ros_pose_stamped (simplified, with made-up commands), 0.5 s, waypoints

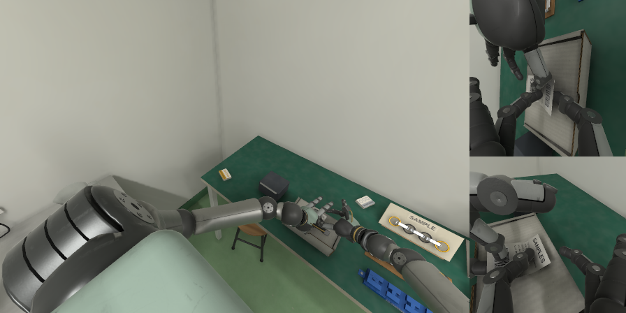R 685 36 939, 39 76 -53, 91 -39 11, 40, tips 0 -31 145, 23 103 129, 0 27 147, -23 103 129. L 609 57 953, 61 -30 -73, -77 1 -64, 15, tips 0 17 145, 23 -102 129, 0 -16 147, -23 -101 131. Base. Camera 118 56 1655, 55 49 -67, 67 -75 0
right_pose: {position: {x: 0.6847, y: 0.0362, z: 0.9386}, orientation: {x: -0.715, y: -0.504, z: -0.429, w: 0.226}}
right_gripper: {position: 0.0401}
right_thumb: {thumb_x: 0.0000, thumb_y: -0.0310, thumb_z: 0.1453}
right_index: {index_x: 0.0230, index_y: 0.1027, index_z: 0.1290}
right_middle: {middle_x: 0.0000, middle_y: 0.0268, middle_z: 0.1466}
right_ring: {ring_x: -0.0230, ring_y: 0.1027, ring_z: 0.1290}
left_pose: {position: {x: 0.6088, y: 0.0569, z: 0.9527}, orientation: {x: -0.618, y: 0.697, z: -0.337, w: 0.139}}
left_gripper: {position: 0.0151}
left_thumb: {thumb_x: 0.0000, thumb_y: 0.0168, thumb_z: 0.1453}
left_index: {index_x: 0.0230, index_y: -0.1022, index_z: 0.1293}
left_middle: {middle_x: 0.0000, middle_y: -0.0160, middle_z: 0.1469}
left_ring: {ring_x: -0.0230, ring_y: -0.1009, ring_z: 0.1308}
base: {forward: 0.0000, left: 0.0000, turn_left: 0.000}

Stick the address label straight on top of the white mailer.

right_pose: {position: {x: 0.6840, y: 0.0353, z: 0.9344}, orientation: {x: -0.715, y: -0.506, z: -0.428, w: 0.221}}
right_gripper: {position: 0.0395}
right_thumb: {thumb_x: 0.0000, thumb_y: -0.0312, thumb_z: 0.1456}
right_index: {index_x: 0.0230, index_y: 0.1028, index_z: 0.1289}
right_middle: {middle_x: 0.0000, middle_y: 0.0265, middle_z: 0.1466}
right_ring: {ring_x: -0.0230, ring_y: 0.1028, ring_z: 0.1289}
left_pose: {position: {x: 0.6060, y: 0.0571, z: 0.9527}, orientation: {x: -0.618, y: 0.697, z: -0.337, w: 0.138}}
left_gripper: {position: 0.0150}
left_thumb: {thumb_x: 0.0000, thumb_y: 0.0177, thumb_z: 0.1452}
left_index: {index_x: 0.0230, index_y: -0.1021, index_z: 0.1293}
left_middle: {middle_x: 0.0000, middle_y: -0.0153, middle_z: 0.1460}
left_ring: {ring_x: -0.0230, ring_y: -0.1024, ring_z: 0.1294}
base: {forward: 0.0003, left: -0.0004, turn_left: 0.000}
